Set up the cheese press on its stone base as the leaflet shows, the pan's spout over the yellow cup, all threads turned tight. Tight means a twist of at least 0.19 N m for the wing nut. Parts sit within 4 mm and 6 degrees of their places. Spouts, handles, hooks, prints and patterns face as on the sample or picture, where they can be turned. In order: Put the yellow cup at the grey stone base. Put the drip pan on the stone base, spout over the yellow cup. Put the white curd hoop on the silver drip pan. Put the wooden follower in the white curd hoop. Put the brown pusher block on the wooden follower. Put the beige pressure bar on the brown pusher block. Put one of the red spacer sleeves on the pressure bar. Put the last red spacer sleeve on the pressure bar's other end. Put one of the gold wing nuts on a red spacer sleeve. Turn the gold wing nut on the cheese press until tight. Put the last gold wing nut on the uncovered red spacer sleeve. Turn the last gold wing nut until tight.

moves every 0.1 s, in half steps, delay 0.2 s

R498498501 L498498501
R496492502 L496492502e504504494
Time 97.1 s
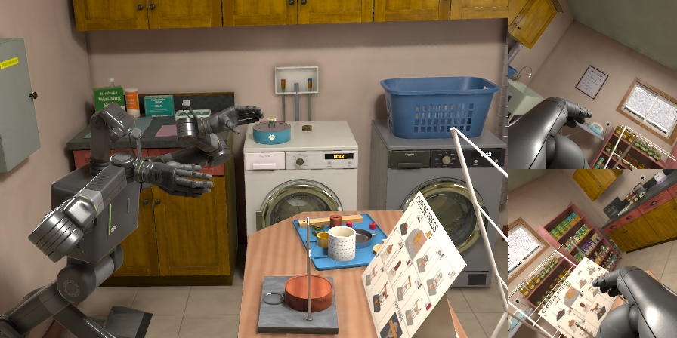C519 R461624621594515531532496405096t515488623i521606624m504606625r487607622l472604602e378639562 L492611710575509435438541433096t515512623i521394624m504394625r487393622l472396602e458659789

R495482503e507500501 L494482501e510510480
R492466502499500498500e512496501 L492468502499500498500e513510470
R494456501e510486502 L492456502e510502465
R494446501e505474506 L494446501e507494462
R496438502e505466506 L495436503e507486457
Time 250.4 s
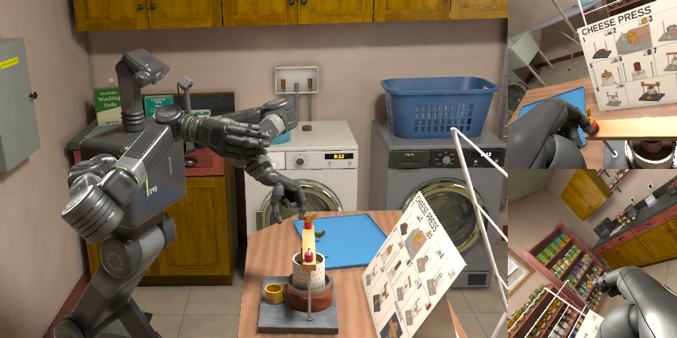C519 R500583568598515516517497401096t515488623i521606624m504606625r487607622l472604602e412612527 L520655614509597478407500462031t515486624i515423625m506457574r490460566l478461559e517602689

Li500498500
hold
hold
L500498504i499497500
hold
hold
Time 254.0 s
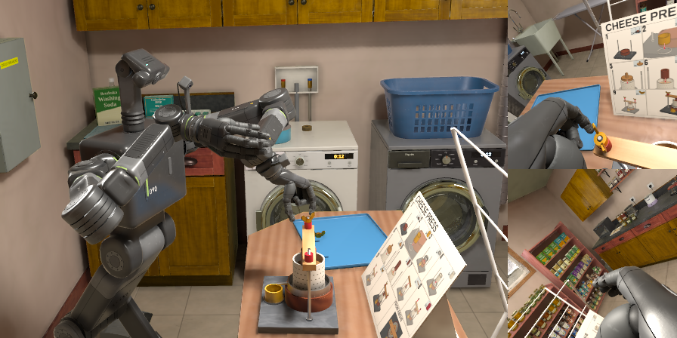C519 R500583568597515516517496401096t515488623i521606624m504606625r487607622l472604602e412611527 L528655619513597480416500446031t515485624i515421625m506457574r490460566l478461559e515595690

L503486503504526500500t500496500i500504500
L503498503504534500500
L506498504505540502500t500496500
L506498504507542501500t500498500i500503500
L506498504506542499500t500493499i501508499m500500498r500499498l500500498e503500536
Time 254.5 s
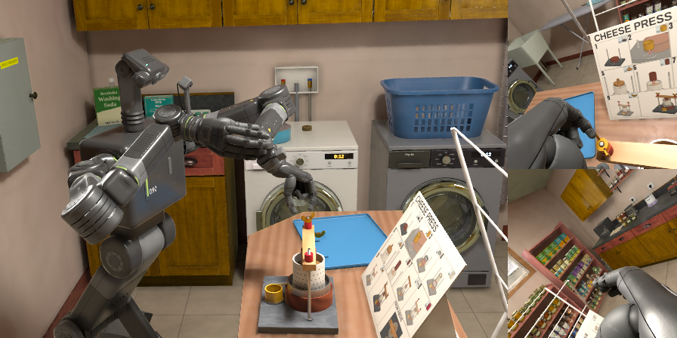C519 R500583568598515516517496401096t515488623i521606624m504606625r487607622l472604602e412611527 L529650618509598481407502463021t515478624i515429625m506457574r490460566l478461559e516594696

L505498502506542499500t500499500i500501500m500499500r500499500l501500500
L505498502506542499500m500500501
L508498503505542502500r500500501l500500501
L508498503505540502500
L505498502506540499500e501504530
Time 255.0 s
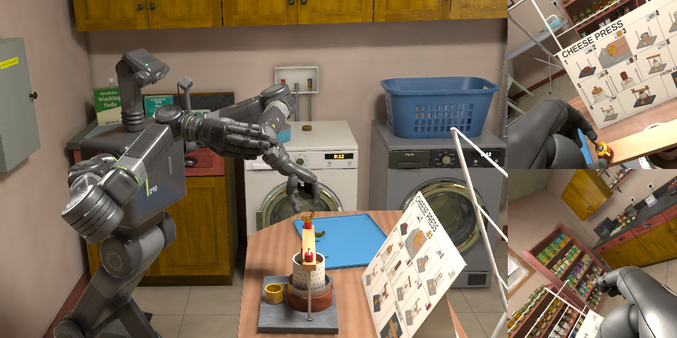C519 R500583568598515516517496401096t515488623i521606624m504606625r487607622l472604602e412611527 L530651618503599485400502499017t515475624i516432625m506457574r490459566l479461559e517595705

L504496500506542499500
L505496502506542499500
L505498502505542502500
L503498501504540500500
L501498502504542498500e499506522
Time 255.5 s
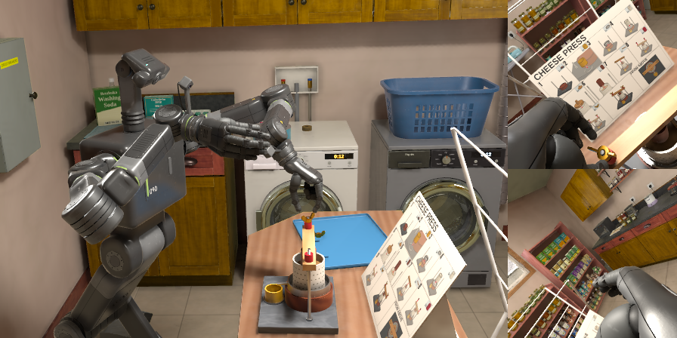C519 R500583568597516516517496401096t515488623i521606624m504606625r487607622l472604602e412611527 L532650619497600491406501535017t515476624i516431625m506457575r490460566l478461559e517597712

L501498502503542497500
L498498501503542497500
L498498501503542497500
L498498501503542497500
L498498501503542497500
